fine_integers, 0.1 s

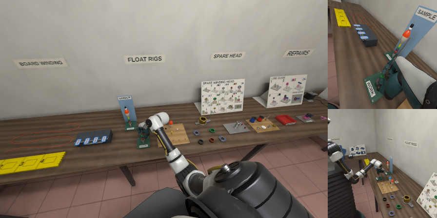R 509 -174 79, -10 33 -94, 96 27 0, 2, tips 18 34 106, 18 58 108, 6 43 69, -10 41 61, -21 40 55. Base. Head -34 40. Camera 71 -51 708, 62 -42 -66, -56 -83 1
50853,-17430,7870,-17149,-22731,-2998,189,1823,3373,10596,1832,5795,10783,631,4328,6866,-974,4096,6065,-2132,4034,5529,0,0,0,-5929,7026

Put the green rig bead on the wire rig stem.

50880,-17369,7861,-17167,-22727,-2994,0,1845,3621,10460,1829,5557,10673,625,4331,6860,-979,4102,6031,-2137,4009,5565,-3,-1,2,-5922,7023
